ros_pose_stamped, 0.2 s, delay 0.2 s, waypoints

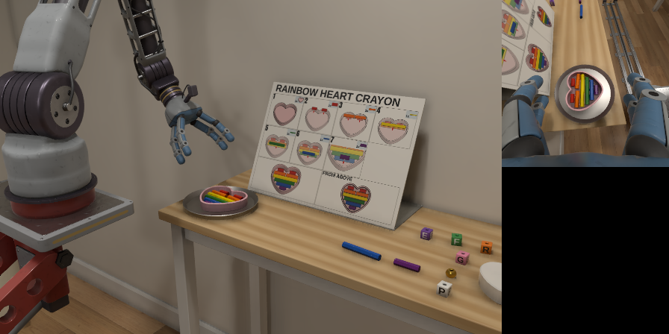R 665 -53 146, -6 -72 -69, -100 8 0, 126, tips 18 -71 146, 18 71 147, -18 71 146, -18 -71 147. Base. Camera -235 -923 535, 73 59 -33, 62 -78 -3
pose: {position: {x: 0.6654, y: -0.0531, z: 0.1465}, orientation: {x: 0.626, y: -0.675, z: 0.265, w: 0.288}}
gripper: {position: 0.1261}
thumb: {thumb_x: 0.0184, thumb_y: -0.0714, thumb_z: 0.1463}
index: {index_x: 0.0184, index_y: 0.0713, index_z: 0.1468}
middle: {middle_x: -0.0184, middle_y: 0.0713, middle_z: 0.1464}
ring: {ring_x: -0.0184, ring_y: -0.0710, ring_z: 0.1466}
base: {forward: 0.0000, left: 0.0000, turn_left: 0.000}

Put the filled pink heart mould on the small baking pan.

finished: true
